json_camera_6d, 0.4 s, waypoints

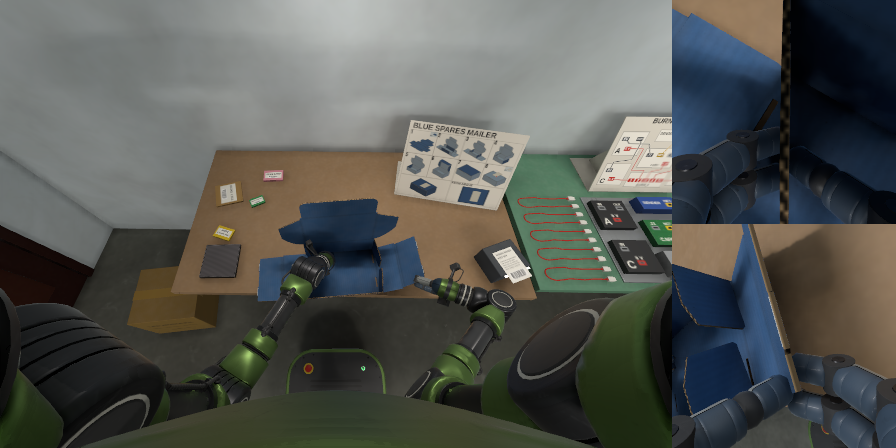R 264 186 894, -50 -4 86, 77 42 47, 0, tips 0 -3 138, 12 11 143, -12 9 142. L -78 148 985, -27 19 94, 85 -41 33, 0, tips 0 9 145, 12 -6 147, -12 -4 145. Base. Head 0 60. Camera 1771, 0 -50 -87
{"right": {"position": [0.264, 0.186, 0.894], "rotation": [0.384, -0.906, 0.181, 0.773, 0.422, 0.473], "gripper": 0.000, "thumb": [0.000, -0.003, 0.138], "index": [0.012, 0.011, 0.143], "middle": [-0.012, 0.009, 0.142]}, "left": {"position": [-0.078, 0.148, 0.985], "rotation": [-0.449, -0.892, 0.056, 0.852, -0.408, 0.328], "gripper": 0.000, "thumb": [0.000, 0.009, 0.145], "index": [0.012, -0.006, 0.147], "middle": [-0.012, -0.004, 0.145]}, "base": [0.000, 0.000, 0.000], "head": [-0.001, 1.049]}

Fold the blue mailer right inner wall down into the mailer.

{"right": {"position": [0.264, 0.185, 0.894], "rotation": [0.384, -0.906, 0.180, 0.773, 0.422, 0.473], "gripper": 0.000, "thumb": [0.000, -0.001, 0.138], "index": [0.012, 0.004, 0.142], "middle": [-0.012, 0.004, 0.142]}, "left": {"position": [-0.081, 0.155, 0.991], "rotation": [-0.448, -0.892, 0.064, 0.852, -0.403, 0.334], "gripper": 0.001, "thumb": [0.000, 0.000, 0.141], "index": [0.012, 0.003, 0.143], "middle": [-0.012, 0.001, 0.143]}, "base": [0.000, 0.000, 0.000], "head": [-0.002, 1.049]}
